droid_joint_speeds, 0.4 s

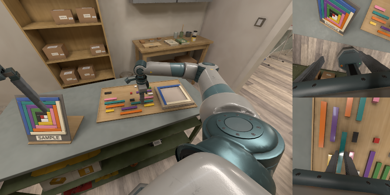R joints 68 60 -73 109 -101 92 -15, 552 -375 886, -1 0 -100, 88 -47 0, 23. L joints 115 33 -87 112 -64 98 -99, 494 123 1183, 0 0 -100, 0 -100 0, 128. Torso joints 711. Base. Head -40 44. Camera 119 -54 1440, 55 -46 -70, -64 -77 0

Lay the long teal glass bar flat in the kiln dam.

[0.00, 0.00, 0.00, 0.01, -0.02, 0.00, 0.01, 1.00, 0.00, 0.00, 0.00, 0.00, 0.00, 0.00, 0.00, 0.00, 0.000, 0.000, 0.000, 0.000, 0.00, 0.00]
